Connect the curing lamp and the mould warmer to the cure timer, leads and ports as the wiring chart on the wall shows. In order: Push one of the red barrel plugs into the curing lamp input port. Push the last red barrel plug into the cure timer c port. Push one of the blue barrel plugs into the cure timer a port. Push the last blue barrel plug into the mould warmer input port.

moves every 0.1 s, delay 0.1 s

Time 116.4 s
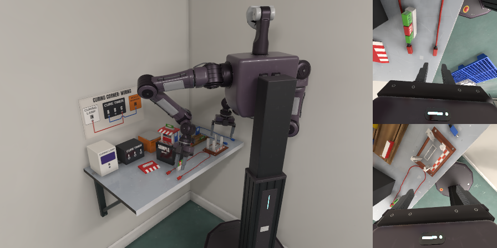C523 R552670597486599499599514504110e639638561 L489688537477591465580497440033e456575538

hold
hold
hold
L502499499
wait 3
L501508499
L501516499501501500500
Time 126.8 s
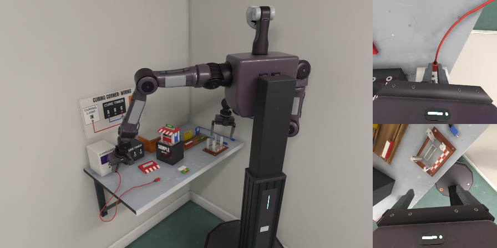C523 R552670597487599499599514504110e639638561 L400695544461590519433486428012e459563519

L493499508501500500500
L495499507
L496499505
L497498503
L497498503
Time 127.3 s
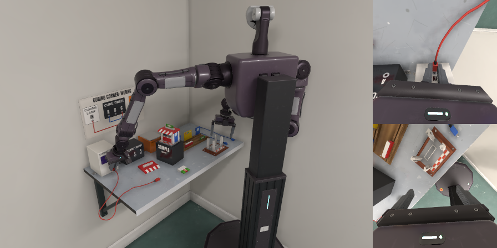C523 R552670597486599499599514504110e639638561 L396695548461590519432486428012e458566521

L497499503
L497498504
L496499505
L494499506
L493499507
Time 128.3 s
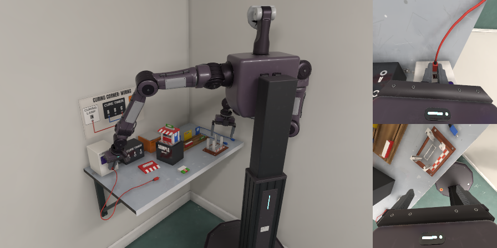C523 R552670597486599499599514504110e639638561 L394695550462591518432486428012e458567523

L501499500
L502499500
hold
hold
L502499500500500500522
hold
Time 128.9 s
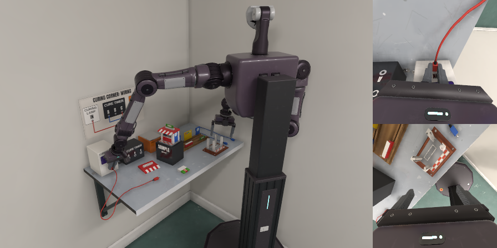C523 R552670597486599499599514504110e639638561 L394695550461590519432486428012e458567523

hold
hold
hold
hold
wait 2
L501496499
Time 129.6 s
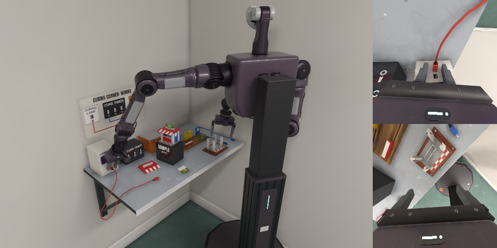C523 R552670597486599499599514504110e639638561 L394695550461590519432486428034e458567522

L502493498
L503487497
L505481496500501500500
L510480495501505500500
L516484494501510500500
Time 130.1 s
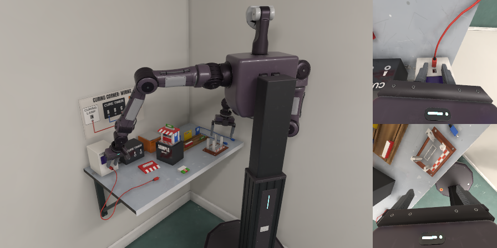C523 R552670597487599499599514504110e639638561 L395689549461590520431486429034e459562518

L523490494501516499500
L528495495502522499500e505492489
L531499494502525498500
L532500494502526498500
L532500493501526498500
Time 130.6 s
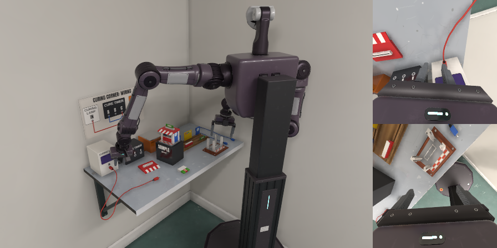C523 R552670597487599499599514504110e639639561 L409685546474590534410489459034e462556511

L533500494501526498500
L533500493501525498500
L533500493501525497500
L533500493501526497500
L533501494501526498500
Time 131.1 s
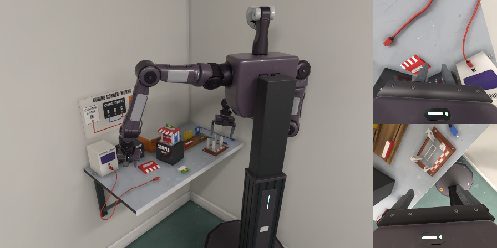C523 R552670597486599499599514504110e639639561 L427686542497590543400493507034e462553512

L534501494501525498500
L535501494501525497500
L534501494501526497500
L534502493501526497500e499500503
L533501493501525498500
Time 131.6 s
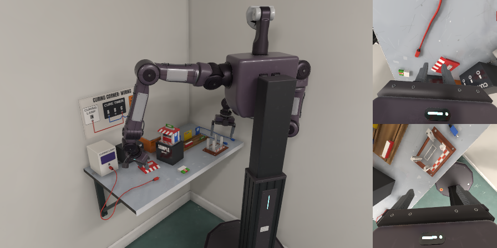C523 R552670597486599499599514504110e639639561 L445687539522589540416497554034e461552514

L531501493500524498500
L526501493499520498500
L518500496500513498500
L510499498500507499500
L504499499
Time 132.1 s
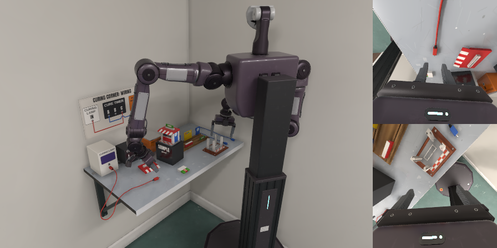C523 R552670598487599499599513504110e639638561 L458688536538588529440499580034e460552516

hold
L501499499500500500500
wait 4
L501500499
hold
L501500500
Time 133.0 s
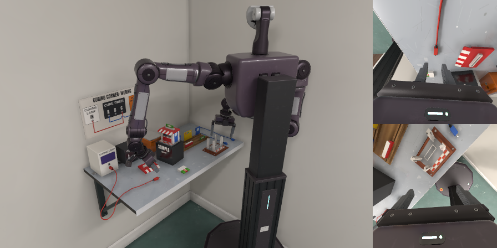C523 R552670597487599499599514504110e639638561 L459688536538588529441500580034e460552516

hold
hold
L501506499
L501515499
L501521500500499500500
L500522500
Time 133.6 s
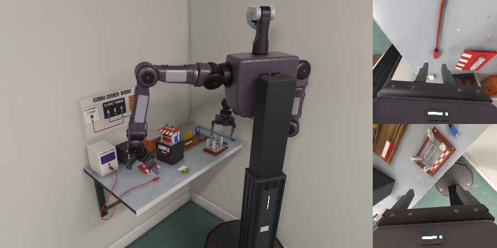C523 R552670597486599499599514504110e639638561 L458693536538588529440500580034e459555517

L501520500
L501516500
L501511499
L501507499
hold
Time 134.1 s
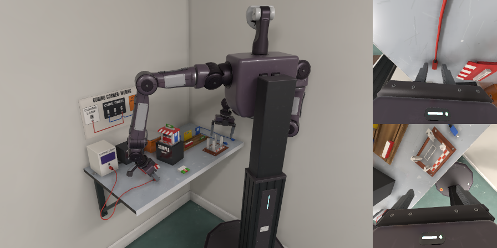C523 R552670597486599499599514504110e639638561 L458702536538588529440500580034e458566521

hold
L501499499500499500466
hold
hold
hold
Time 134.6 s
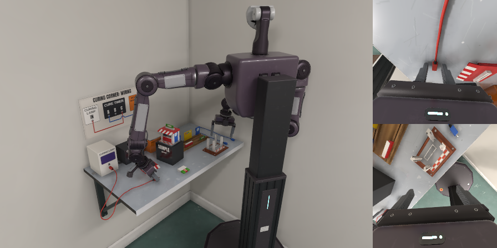C523 R552670597487599499599514504110e639638561 L458703536538588529439500579028e458567522

hold
hold
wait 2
L501496500
L501492500
L500487502500497500500
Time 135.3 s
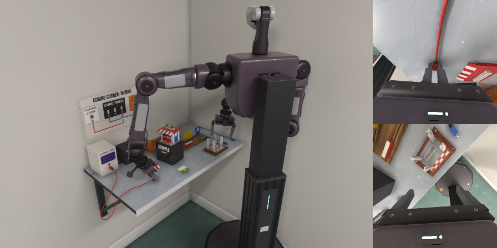C523 R552670597487599499599514504110e639638561 L458702536538588529439500579012e458566521

L498483506500493500500
L495483512499486499500
L494486517499480499500
L492487520500476499500
L491487521500474499500
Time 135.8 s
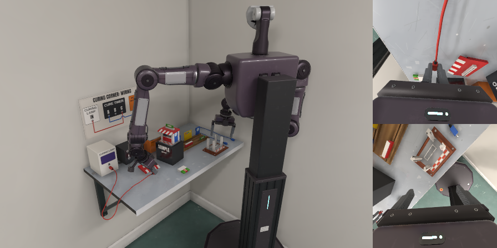C523 R552670597486599499599514504110e639638561 L456695541532588535424501565012e459559518

L491487521499474499500e504491491
L491487520499474498500e505491489
L491488520500474498500
L491490521500474499500
L490494523500474499500
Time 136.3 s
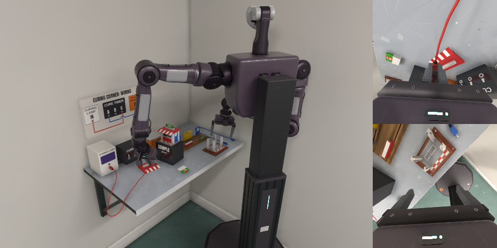C523 R552670597486599499599514504110e639638561 L450688553514588546402505521011e461553514

L491498525500475499500
L492502526500475499500
L492504527501474499500
L491504526501474499500
L491503525501474499500
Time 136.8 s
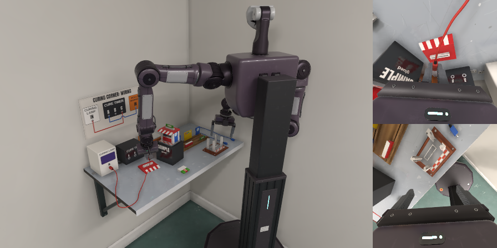C523 R552670597487599499599513504110e639638561 L445688567493587548404508472011e461555514

L492504525501474499500
L493505524501476499500
L493507520501481499500
L493508516500486500500
L495507510500492500500
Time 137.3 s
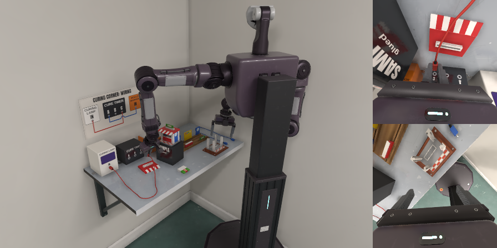C523 R552670598486599499599514504110e639638561 L440692581474587542427511433011e459562519

L497505504
L500503500
L501500499
hold
hold
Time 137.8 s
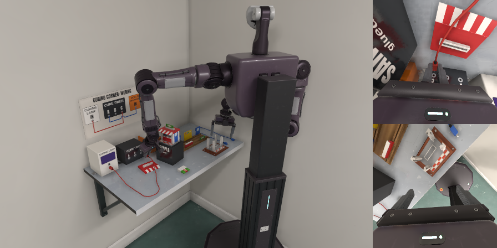C523 R552670597486599499599514504110e639638561 L438695584471587540432511428011e458565522

hold
L497499503
L494499506
L493498508
L493498507
L495499506
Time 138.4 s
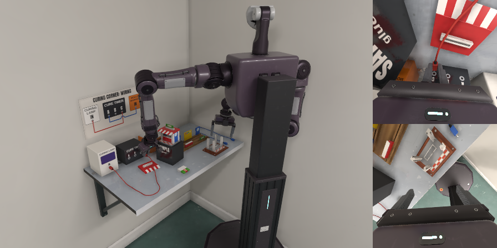C523 R552670597487599499599514504110e639638561 L435694586471587540432511428011e458566523

L496499505
L496499503
L497499502
L497498503
L497498504
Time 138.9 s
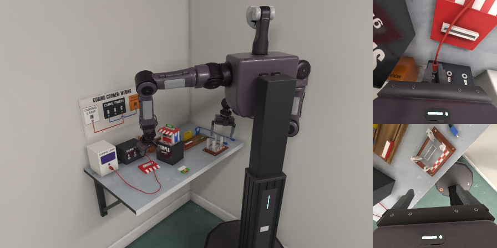C523 R552670597486599499599514504110e639638561 L432695589472587540432511428011e457567524

L496499505
L495499506
L494499507501499500500
L493499507
L493499507
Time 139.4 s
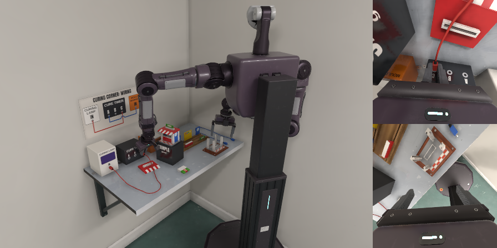C523 R552670597486599499599514504110e639638561 L432694590473588539432511428011e457568525

L494499506
L496499504
L501499500
L503499499
L503499499
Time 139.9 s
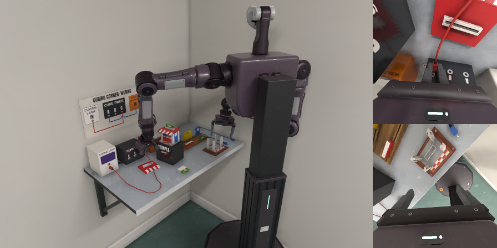C523 R552670598487599499599513504110e639638561 L431694590472587540432511427011e457568525

L503499499
hold
hold
L503499499500501500522
hold
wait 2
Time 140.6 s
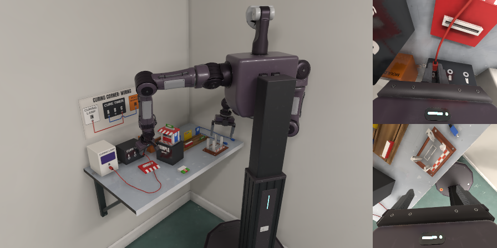C523 R552670598487599499599514504110e639638561 L431694590471587540432511427011e457568525

hold
hold
L501498499
L501495498
L502491498
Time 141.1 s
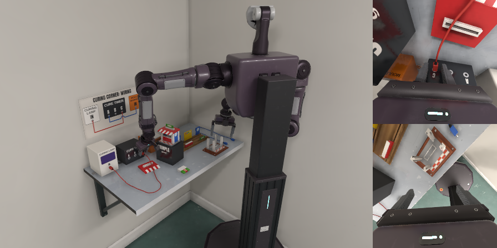C523 R552670597487599499599514504110e639638561 L431694590472587540432511428033e457567525

L504484496500499500500
L506478492501497499500
L507479482503493496500
L508483472506488492500e508482478
L509487463509483490500e510482477
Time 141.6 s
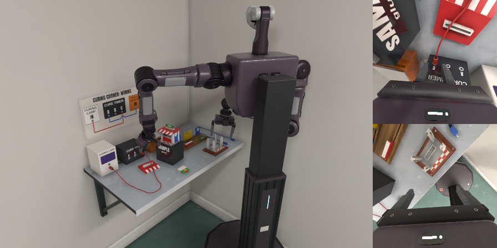C523 R552670598486599499599514504110e639638561 L433686586472587540436514424033e459560518

L510490457512479489500e511482478
L514493456513479487500
L520494462514480486540
L529496470514482485500
L538498478515484483500
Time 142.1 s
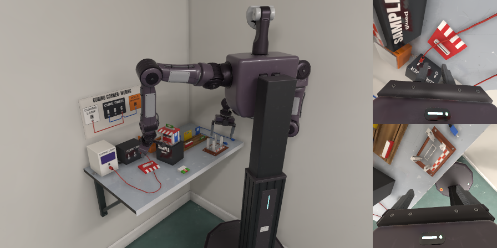C523 R552670597487599499599514504110e639638561 L440681564475584549474543414033e465551507

L543499484514486482500e494503510
L546501488512488482500e488509521
L547503491509487481500e487515524
L547504496508486479500e489520521
L546505498508486479500e491526519
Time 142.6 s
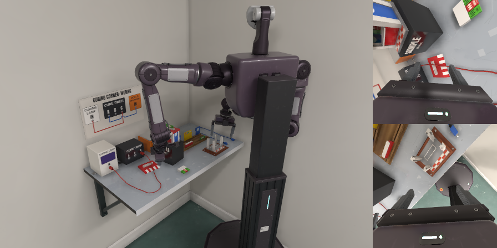C523 R552670597487599499599514504110e639638561 L463681556488577563517564425073e461554513

L543505498509487481500e493531518
L537503498509489484500
L531502499509490487500
L526502499509491490500e502534505
L522501499508493492500
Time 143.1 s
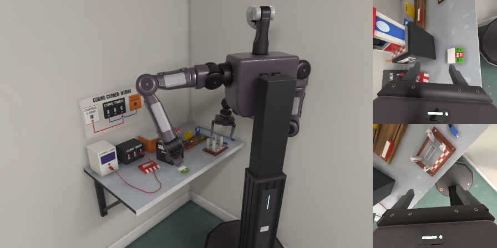C523 R552670597486599499599514504110e639638561 L485683555497569573555562444073e458571522

L520501499508492492500
L517502501508490491500
L513504500506488489500e508522494
L508505501505486488500e509517489
L506505501506484487500e511515483
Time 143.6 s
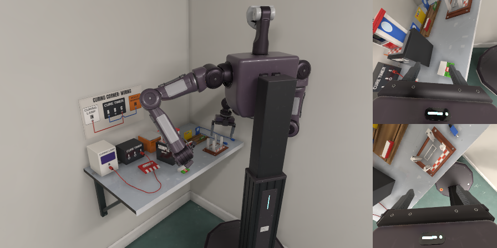C523 R552670597486599499599514504110e639638561 L494685555494558581574557464073e462586521

L506505502508483486500e515515477
L505505502509482487500e519515471
L504505502511481488500e524516467
L503504501513480488500e532519464
L502504502514478489500e540520463
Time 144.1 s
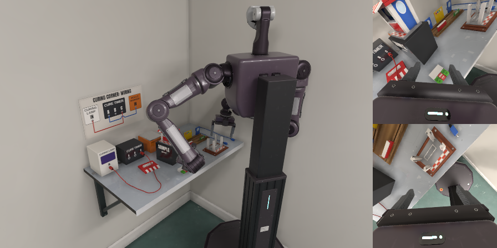C523 R552670597487599499599514504110e639639561 L497688556480548585593537500073e471595507

L502504502515477491500e548523464
L502504501516478493500e554524469
L502503500516479495500e559524476
L502503500515480496500e560522483
L501502499511484497500e549516490
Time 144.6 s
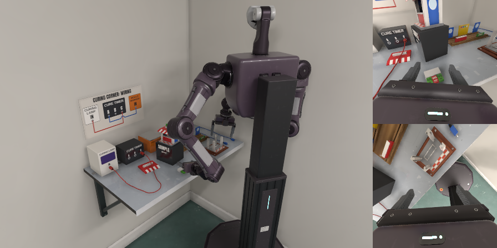C523 R552670597486599499599514504110e639638561 L497691557451528583587514547073e499608489

L501501499507490499500e535510495
L501501500504495500500
hold
hold
hold
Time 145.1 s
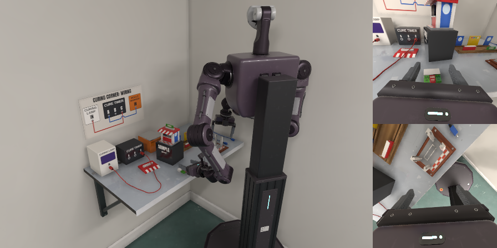C523 R552670597487599499599514504110e639638561 L497692557438519576578505562073e515613486

L501499500
hold
hold
L498504501502497501500e514506501
L495509502505494501500e529513505
L495512502507492502500e537519513
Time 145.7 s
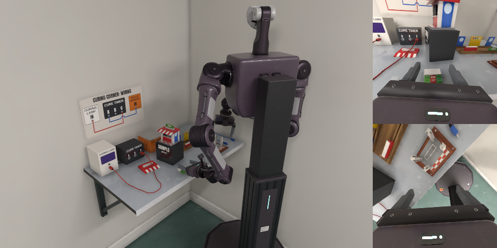C523 R552670597487599499599513504110e639638561 L496693557435517574576504565073e517614486

L494514502508491503500e539522520
L495513502505493502500e531518519
L498510502502497501500e518510513
L499508501e511506509
L499507500e508506506
